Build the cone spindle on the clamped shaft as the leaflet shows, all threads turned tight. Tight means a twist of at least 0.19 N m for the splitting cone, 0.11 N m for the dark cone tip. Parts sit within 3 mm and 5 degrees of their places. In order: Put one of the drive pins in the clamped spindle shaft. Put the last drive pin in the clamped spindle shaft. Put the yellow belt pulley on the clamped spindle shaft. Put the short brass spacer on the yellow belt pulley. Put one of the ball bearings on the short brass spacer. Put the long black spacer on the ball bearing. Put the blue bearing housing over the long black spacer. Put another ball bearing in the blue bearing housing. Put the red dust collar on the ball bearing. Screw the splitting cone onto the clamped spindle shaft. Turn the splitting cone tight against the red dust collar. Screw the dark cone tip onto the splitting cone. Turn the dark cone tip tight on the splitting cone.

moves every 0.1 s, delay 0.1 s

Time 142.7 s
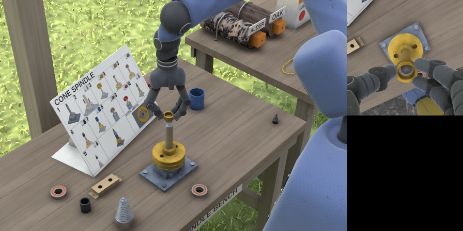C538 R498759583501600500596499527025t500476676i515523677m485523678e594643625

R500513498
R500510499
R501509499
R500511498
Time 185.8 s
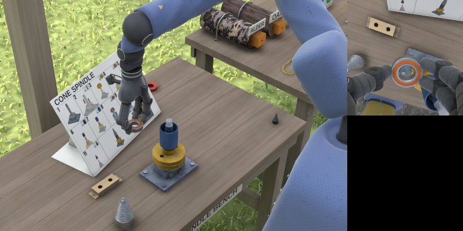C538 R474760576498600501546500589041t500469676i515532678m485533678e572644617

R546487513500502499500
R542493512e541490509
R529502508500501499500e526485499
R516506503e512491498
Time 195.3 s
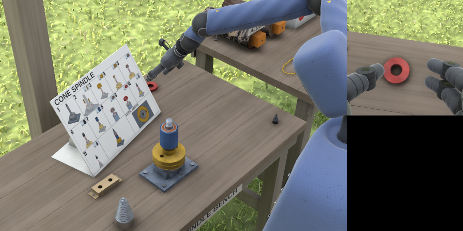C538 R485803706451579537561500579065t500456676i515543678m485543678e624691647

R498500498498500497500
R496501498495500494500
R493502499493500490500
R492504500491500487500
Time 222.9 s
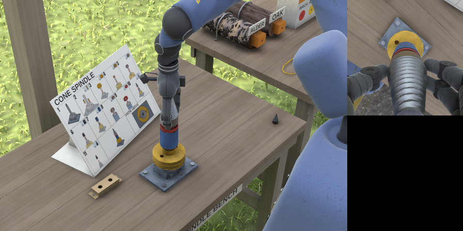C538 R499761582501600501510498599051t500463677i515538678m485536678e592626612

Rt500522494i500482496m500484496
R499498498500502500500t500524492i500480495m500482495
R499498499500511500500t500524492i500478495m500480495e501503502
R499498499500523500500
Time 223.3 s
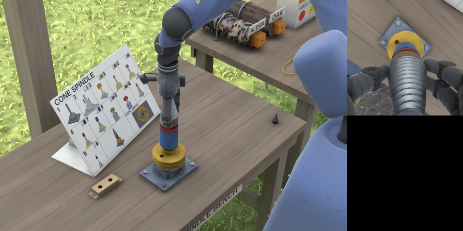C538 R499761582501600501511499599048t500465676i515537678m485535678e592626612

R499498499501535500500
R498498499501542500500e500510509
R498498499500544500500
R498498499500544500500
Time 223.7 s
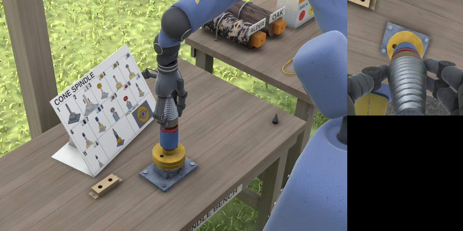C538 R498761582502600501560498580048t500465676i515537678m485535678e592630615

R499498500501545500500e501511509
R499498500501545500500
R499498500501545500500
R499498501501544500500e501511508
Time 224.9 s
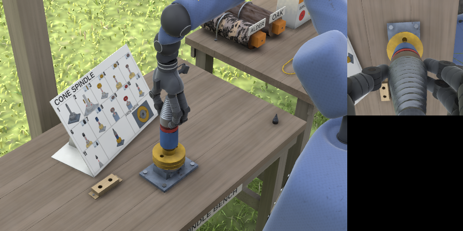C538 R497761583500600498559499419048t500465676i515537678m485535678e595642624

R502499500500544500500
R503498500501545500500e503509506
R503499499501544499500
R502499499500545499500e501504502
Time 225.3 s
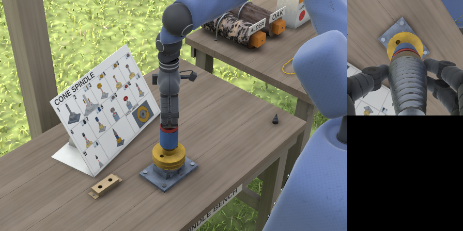C538 R498761584498600498499498400048t500465676i515537678m485535678e596646627

R503498499500544499500e502492496
R503498498501544499500e500492496
R502499498501545499500
R503499498501545500500e500507504
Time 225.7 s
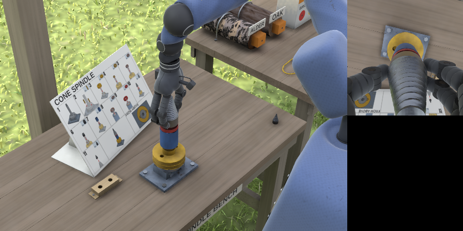C538 R498761584498600499439498421048t500465676i515537678m485535678e596644626

R502498497501545500500
R502499497500545499500e498496497
R502499497500545499500e498489493
R502498497501543499500t500518495i500483496m500485497
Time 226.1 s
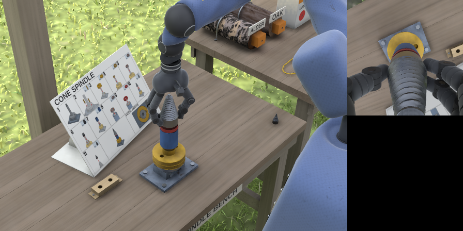C538 R499761584498600500403498474048t500465676i515537678m485535678e596645627

R501498497501538499500t500506499i500494499m500495499e497503500
R501499497500530499500t500499500i500501500m500501500
R501499497500517499500t500498500i500502500m500502500
R501499498500506500500t500497500i500503500m500503500
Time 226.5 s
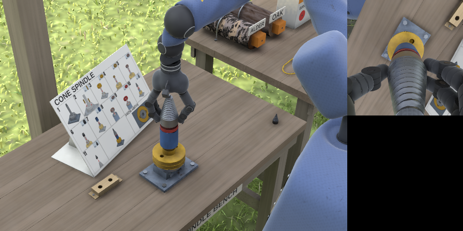C538 R499761583499600501404498529050t500464677i515538678m485536678e596644626

R500499498t500496500i500503500m500503500
Ri500503500
Ri500502500
Ri500500499
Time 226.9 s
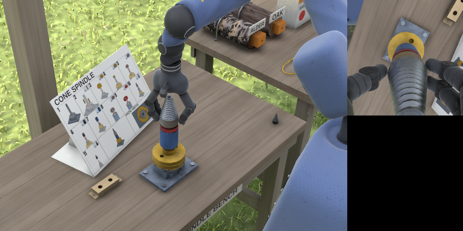C538 R499761583499600501406498534058t500460676i515542678m485540678e595645626

R500499499500494499500t500499500i500499500
R500499499500483500500i500499500e501497499
R500498499500471500500t500499500
R500498500500461500500t500499500
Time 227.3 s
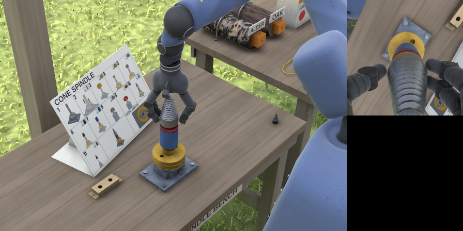C538 R499761583499600501402499519059t500459676i515541678m485540678e595644626

R500499500500456500500e503496498
R499499500499455500500
R499498499499456500500e502493497
R499498499500455501500
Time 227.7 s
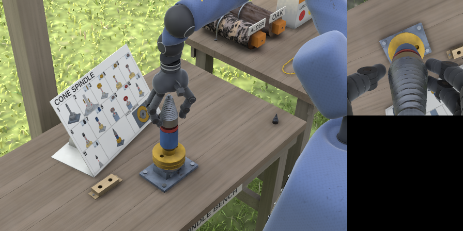C538 R499761584499600500410499457059t500458676i515541678m485540678e596642625

R499498499500455501500e501493496
R499499499500455500500
R499499499500456500500e498494495
R498499499500455500500
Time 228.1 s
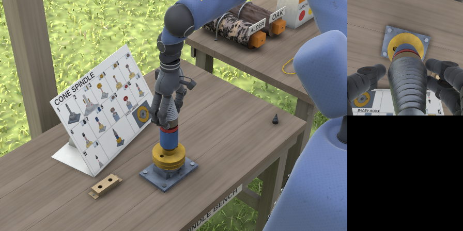C538 R499761584499600499454499411059t500458676i515541678m485540678e596638623

R498498498500455500500e498492494
R499499498500455500500
R499499498499455500500e498492494
R499499498499455500500
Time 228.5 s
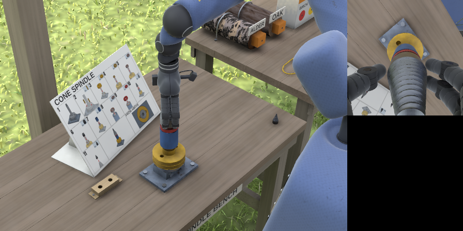C538 R498761584500600499518499402059t500458676i515541678m485540678e595635620

R499498498500455501500e498491493
R499498497500455501500
R500498498500456500500e497491492
R500499498500456500500
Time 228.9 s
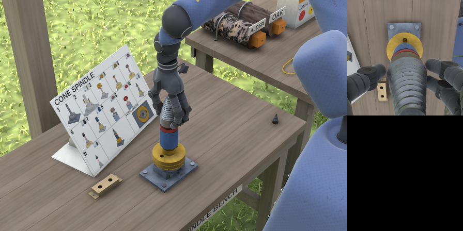C538 R498761583501600498574499433059t500458676i515541678m485540678e594630616

R500499497500455500500e498501500
R500499497499455500500e499506505
R500499498499455500500
R500498497500455501500
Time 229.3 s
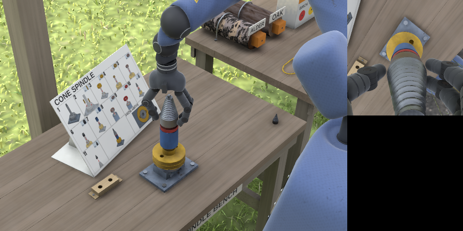C538 R498761583502600499600498491059t500458676i515541678m485540678e593629615

R501498496500455501500
R502499497500454500500e499503502
R501499498500455500500
R501499499500455500500
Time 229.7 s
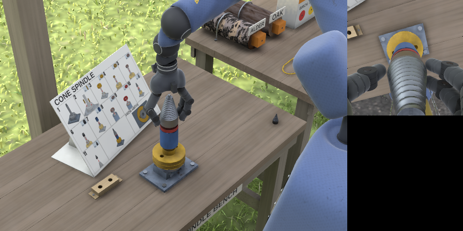C538 R498761582502600500584499554059t500458676i515541678m485540678e592627613

R501498499500455500500
R501498497499455500500e501502502
R501499498499459500500t500505500i500495500m500495500e502510509
R501500499500465500500
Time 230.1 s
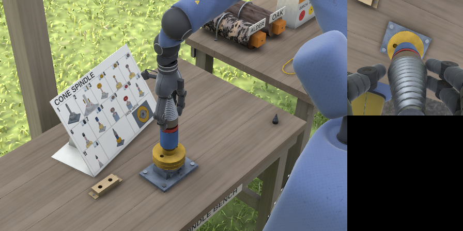C538 R498761582501600501534499594059t500459676i515541678m485540678e592626612

R501499499500476500500t500505500i500495500m500495500
R500498498500488500500t500505500i500501500m500495500
Rt500508499i500493499m500494499
Rt500516496i500485497m500486497
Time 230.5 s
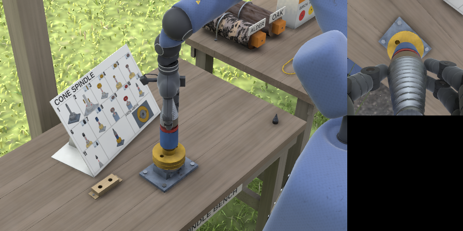C538 R499761582501600501506499600050t500464677i515538678m485536678e592627613

Rt500523492i500478494m500480494
R500499498500507500500
R499498498500518500500t500524492i500479494m500480494
R499498498501529500500i500479495m500480495
R499498498501538500500
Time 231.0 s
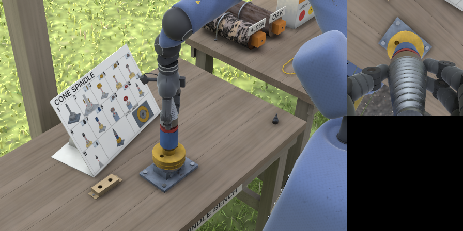C538 R499761582501600501517499599048t500465676i515536678m485535678e592628614

R499498499501544500500e500511509
R498498499500545500500
R498498499500546500500e500511508
R499498500501545500500
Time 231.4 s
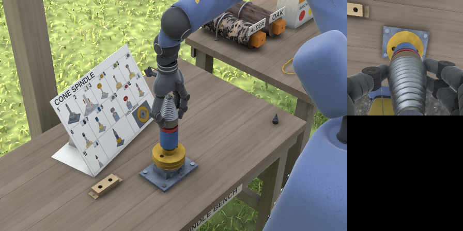C538 R498761582502600500569499572048t500465676i515536678m485535678e592632617

R499498500501545499500
R499498500501545499500e501512509
R499498500501545500500
R500498500501546500500e502510508
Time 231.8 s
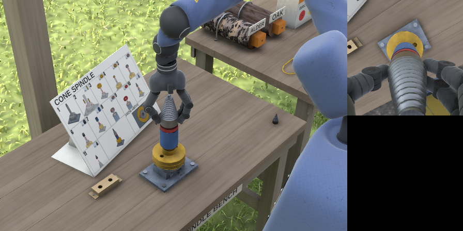C538 R498762582501600499600499507048t500465676i515536678m485535678e593638621

R500499501501546499500
R500499501500545499500
R501498501500545500500e503512507
R501498501501545500500
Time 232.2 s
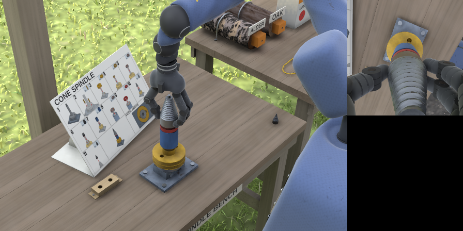C538 R497762583501600498587499452048t500465676i515536678m485535678e594641624

R501498500501544499500
R502498500500545499500e502510506
R502499500500545499500
R502499500501545499500e501508505
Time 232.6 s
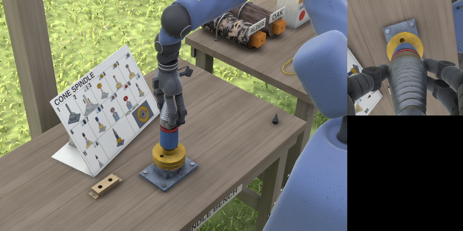C538 R498762583499600498540499408048t500465676i515536678m485535678e595645627

R502498499501545499500e502503503
R502498499501545500500e503492496
R503499499500545500500e503494497
R503498499500545499500
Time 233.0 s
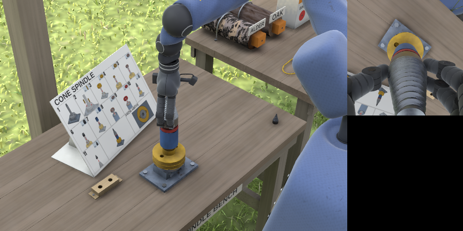C538 R498762584499600499475499403048t500466676i515537678m485535678e596645627

R503499499500545499500
R502499498501545499500e499508504
R502498497501545499500t500522493e499500500
R502498497501545499500e499489494
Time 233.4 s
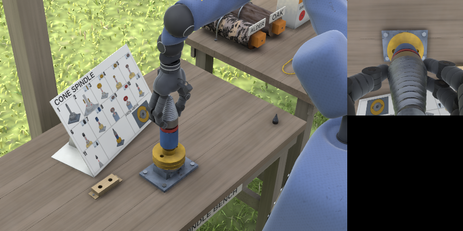C538 R499762584498600499421498438048t500466676i515537678m485535678e596647628

R502499497501545499500e499492496
R502499497501545499500
R501498497500542500500t500512497i500489498m500490498e499506503
R501499497500535500500t500501500i500500501m500499500
